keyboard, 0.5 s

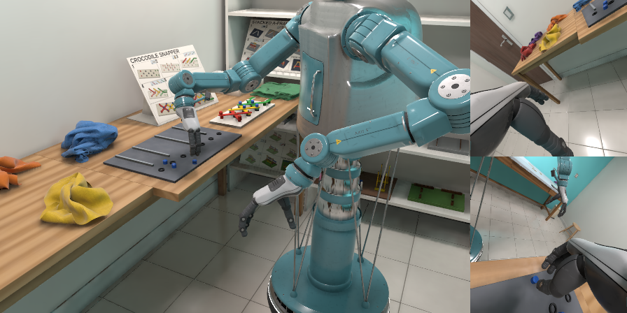R -134 511 1192, 0 100 0, 23 0 -97, 22, tips 15 28 124, 24 65 126, 6 65 125. L 77 542 801, 0 100 0, 99 0 14, 96, tips 15 12 123, 21 -106 124, 4 -106 125. Base. Camera 569, 0 41 91, 100 0 0

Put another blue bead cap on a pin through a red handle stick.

R> d1 f19 e1 x1
